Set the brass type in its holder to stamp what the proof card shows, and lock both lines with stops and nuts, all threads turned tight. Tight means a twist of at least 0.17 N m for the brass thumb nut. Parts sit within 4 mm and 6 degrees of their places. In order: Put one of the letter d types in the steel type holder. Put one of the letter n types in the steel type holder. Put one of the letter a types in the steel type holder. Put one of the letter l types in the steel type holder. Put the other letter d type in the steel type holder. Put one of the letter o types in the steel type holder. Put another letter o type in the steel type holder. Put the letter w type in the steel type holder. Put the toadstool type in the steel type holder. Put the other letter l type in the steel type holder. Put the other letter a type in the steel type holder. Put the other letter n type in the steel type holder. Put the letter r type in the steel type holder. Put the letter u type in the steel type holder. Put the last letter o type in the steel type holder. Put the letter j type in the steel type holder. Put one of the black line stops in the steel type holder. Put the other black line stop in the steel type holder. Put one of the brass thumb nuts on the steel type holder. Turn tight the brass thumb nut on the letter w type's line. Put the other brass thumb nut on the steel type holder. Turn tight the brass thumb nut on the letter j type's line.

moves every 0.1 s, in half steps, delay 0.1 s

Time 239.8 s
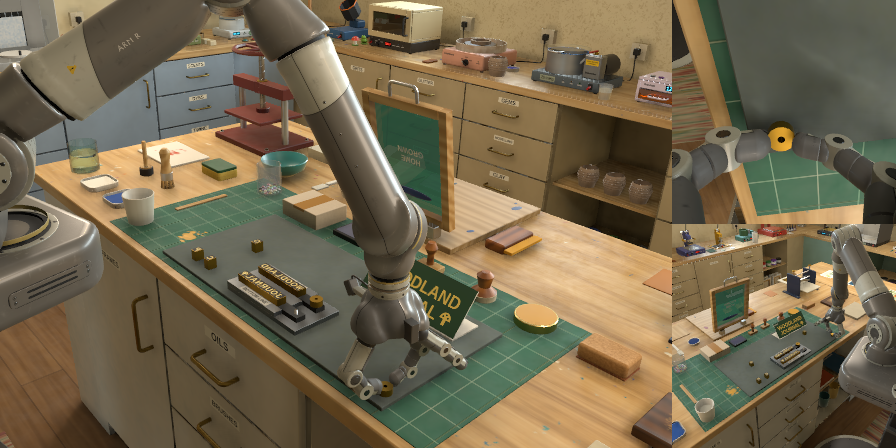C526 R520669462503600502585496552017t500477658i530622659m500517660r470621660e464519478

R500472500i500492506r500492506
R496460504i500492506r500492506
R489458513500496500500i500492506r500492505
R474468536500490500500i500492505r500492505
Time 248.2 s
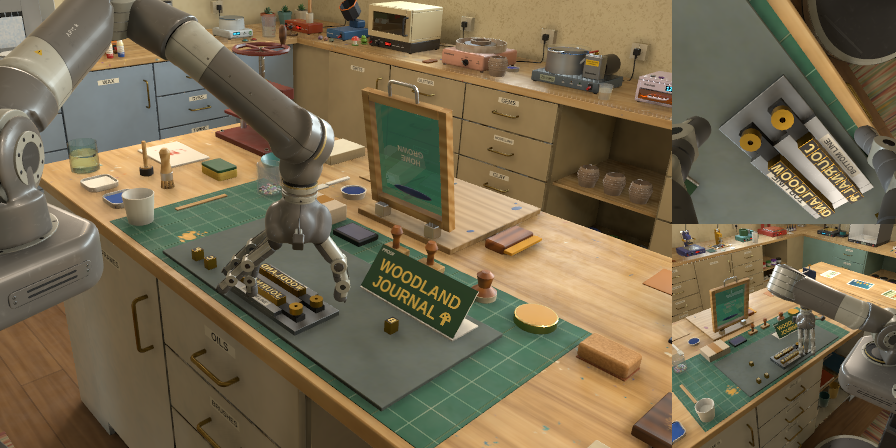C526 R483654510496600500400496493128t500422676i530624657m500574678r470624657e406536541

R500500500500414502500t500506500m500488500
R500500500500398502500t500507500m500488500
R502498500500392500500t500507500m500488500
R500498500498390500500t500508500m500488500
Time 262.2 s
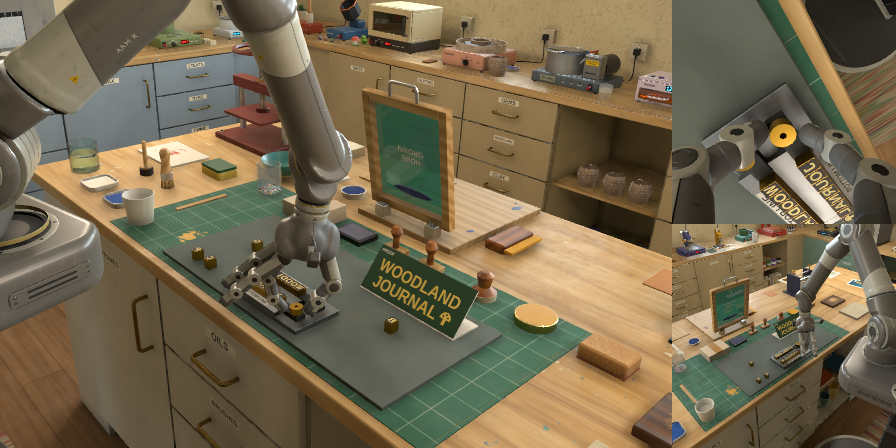C526 R483662510485599499401485492026t500474676i530624657m500524678r470625657e458510471

R500500502500502500500t500506500m500495500
R498500500500504500500t500500499m500495500
R498500500t500504499m500496499
Rt500510496i500496504m500488495r500495504
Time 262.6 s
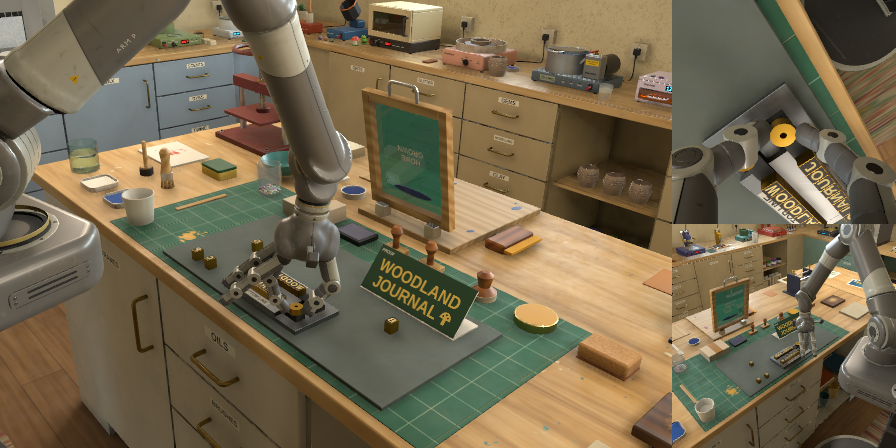C526 R483662510485599499401485494020t500476676i530624657m500519678r470625657e458510471

R500500500500516500500t500516494i500493506m500482492r500493506
R500500500500546500500t500517494i500493506m500480491r500493506
R498498500500576500500i500492506r500492506e488488507
R498498500500600500500i500492506m500480491r500492506
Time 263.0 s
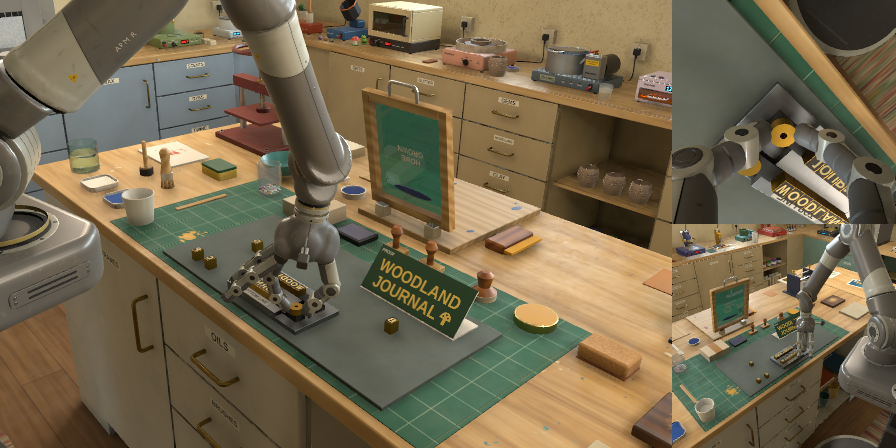C526 R483662510486599504405486526017t500478676i530617663m500519678r470617663e457509472

R498498500500612500500i500492506r500492506
R498498500500616500500i500492505r500492505
R498498500502616500500i500492505r500492505
R498498500502614500500i500492505r500492505
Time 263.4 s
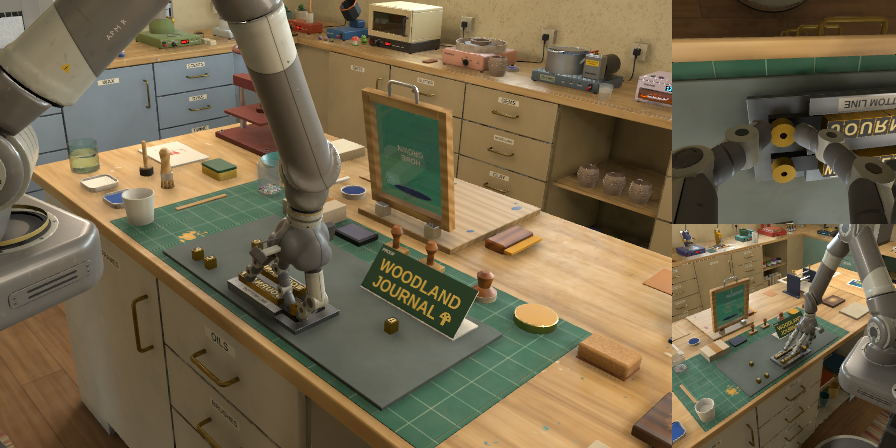C526 R483662510494599513459486590017t500478676i530607670m500518677r470607670e452505474

R498498500500614500500i500492505r500492505
R500498502500616500500i500492504
R500498502500614500500e461490556
R500498500500612500500
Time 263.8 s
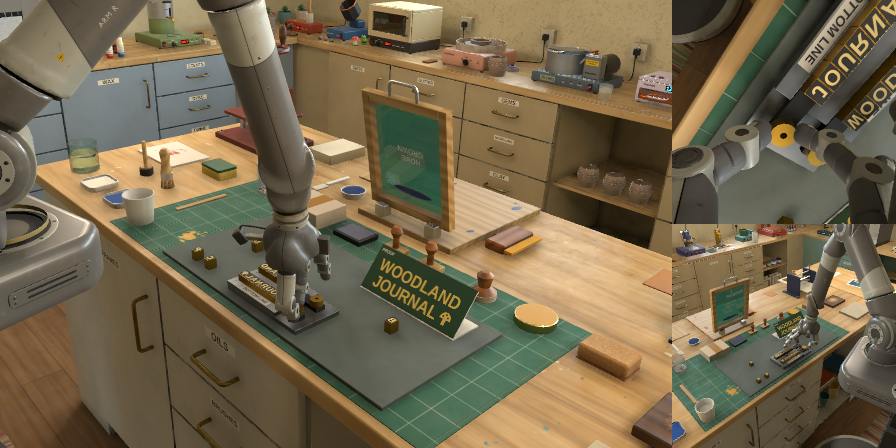C526 R483662510506599513544485589017t500478676i530598675m500519678r470600675e445502484

R500498502500606500500i500497501
R500498500500598500500
R500498500500592498500
R500500500498586498500
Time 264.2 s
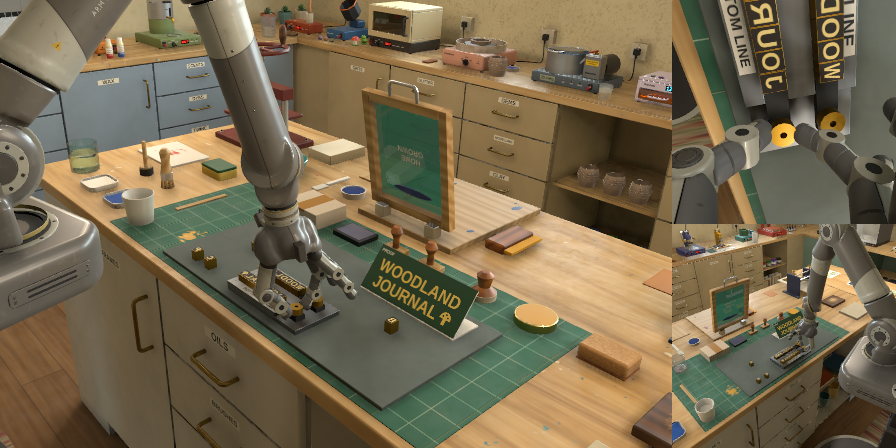C526 R483662510514599505593485533017t500478676i530595676m500519678r470599675e435503499

R502498500498582500500e433526588
R502498500500558500500
R502498498500524498500
R502498498
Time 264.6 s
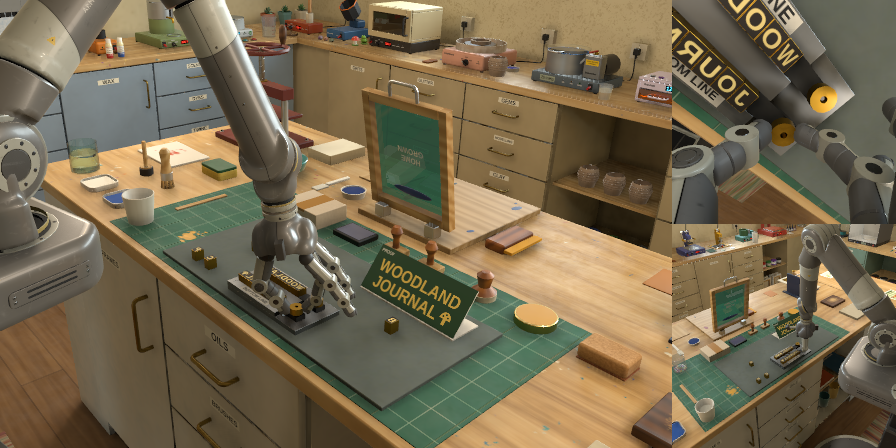C526 R483662510514599499599486492018t500478676i530595676m500519678r470599675e426507511

hold
R500500500500500500500
hold
hold
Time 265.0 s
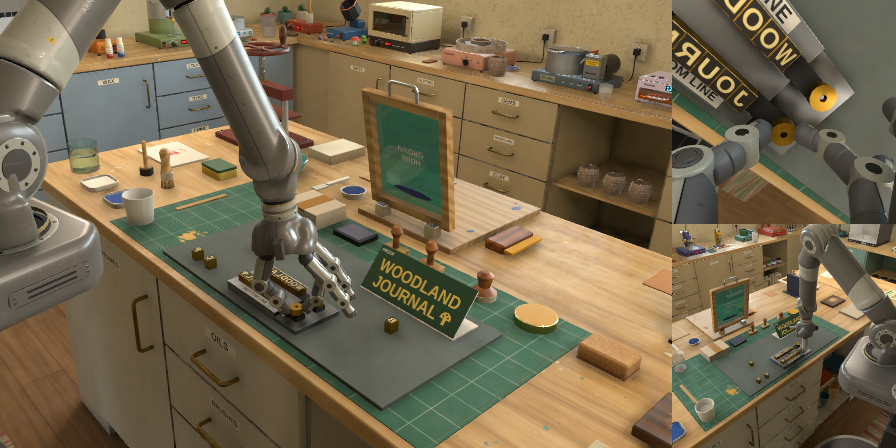C526 R483662510514599499599486492017t500478676i530595676m500519678r470599675e425507512

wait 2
R500498500500500498500t500508497m500489496
R502498498500492498500t500499500m500499500
R502496498500466498500t500498500m500501500
R502494498502436500500t500497500m500503500
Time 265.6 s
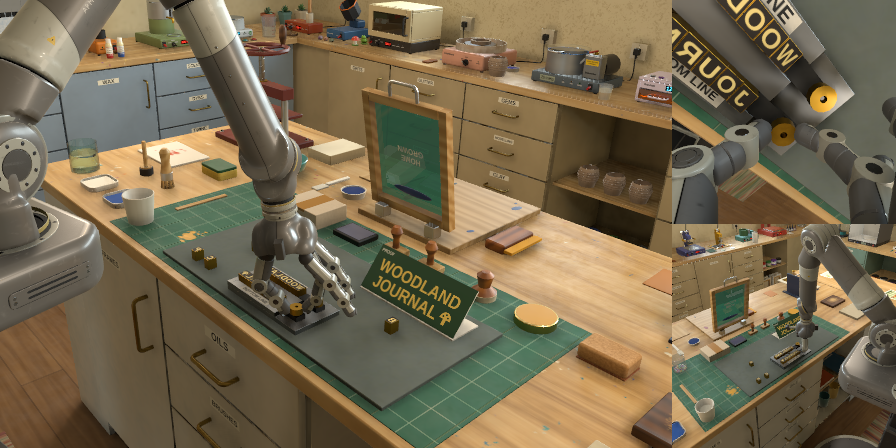C526 R483662510515599499599485498020t500477676i530595676m500520678r470599675e427506509

R500494498502418500500t500497500m500504500
R500494498500410500500
R500496500500402500500
R500498500500396502500i500510495r500508495
